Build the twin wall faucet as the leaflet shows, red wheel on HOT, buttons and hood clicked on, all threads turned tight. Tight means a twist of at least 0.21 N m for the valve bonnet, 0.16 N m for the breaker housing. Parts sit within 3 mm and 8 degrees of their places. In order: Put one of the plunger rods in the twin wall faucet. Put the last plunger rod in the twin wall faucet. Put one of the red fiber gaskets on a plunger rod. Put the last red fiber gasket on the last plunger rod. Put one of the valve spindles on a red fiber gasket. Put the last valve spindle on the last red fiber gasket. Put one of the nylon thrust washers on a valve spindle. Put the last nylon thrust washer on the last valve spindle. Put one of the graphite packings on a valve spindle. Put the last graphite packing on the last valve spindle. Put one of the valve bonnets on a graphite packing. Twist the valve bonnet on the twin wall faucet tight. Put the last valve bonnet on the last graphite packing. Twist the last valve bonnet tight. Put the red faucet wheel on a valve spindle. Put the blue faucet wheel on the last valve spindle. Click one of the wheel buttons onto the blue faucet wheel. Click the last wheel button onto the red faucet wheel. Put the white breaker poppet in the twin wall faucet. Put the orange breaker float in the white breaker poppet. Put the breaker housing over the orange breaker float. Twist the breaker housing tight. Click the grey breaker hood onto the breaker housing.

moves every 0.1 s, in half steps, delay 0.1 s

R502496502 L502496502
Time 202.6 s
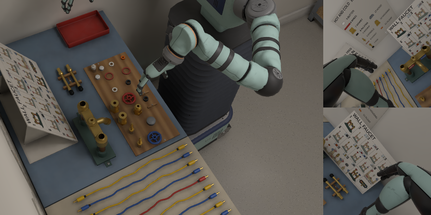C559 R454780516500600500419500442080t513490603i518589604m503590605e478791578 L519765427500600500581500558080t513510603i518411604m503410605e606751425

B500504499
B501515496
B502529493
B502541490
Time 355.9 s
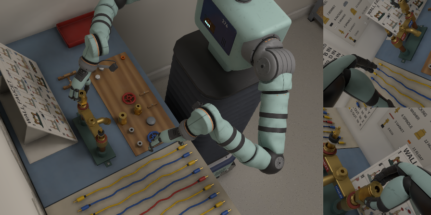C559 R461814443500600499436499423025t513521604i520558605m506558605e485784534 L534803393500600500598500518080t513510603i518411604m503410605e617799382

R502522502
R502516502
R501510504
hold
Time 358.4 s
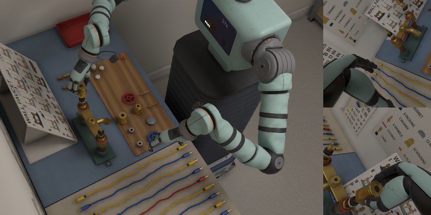C559 R461801443500600499436499423024t513521604i520558605m505557605e482777533 L534803393500600500598500518080t513510603i518411604m503410605e617799382

R498500510497500495500
R499510508497500495500
R499520504
R502526502
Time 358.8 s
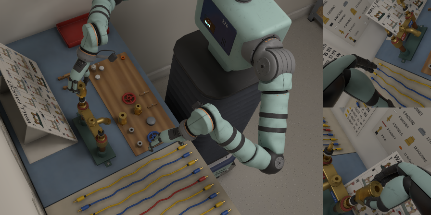C559 R460802444502600497436500423024t513521604i520558605m505557605e483779534 L534803393500600500598500518080t513510603i518411604m503410605e617799382

R502528500
R502526502
R502526502
R502526502
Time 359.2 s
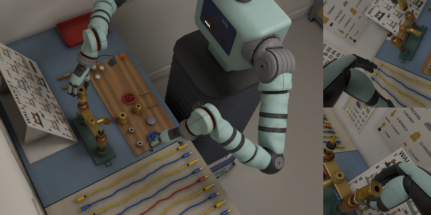C559 R460809443503600497436500423024t513521604i520558605m505557605e484782535 L534803393500600500598500518080t513510603i518411604m503410605e617799382

R502526502t500514497
R502526502
R502526500
R502522500
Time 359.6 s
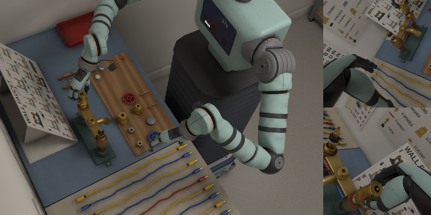C559 R460816443503600497436500423025t513520605i520558605m505557605e485786535 L534803393500600500598500518080t513510603i518411604m503410605e617799382

R502518502
R501510504
hold
hold
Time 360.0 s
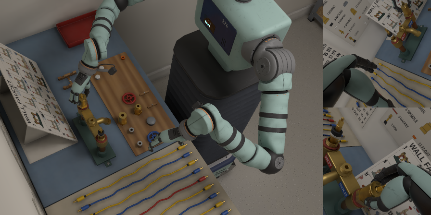C559 R460820443502600497436499423024t512521605i520558605m505557605e486788535 L534803393500600500598500518080t513510603i518411604m503410605e617799382

R504496501504500503500t503521493i498488497m500490497
R504494499505506505500t503525491i498487496m500489496
R504494501504544503500t503526491i498486496m500487496
R504494501500586500500m500488496
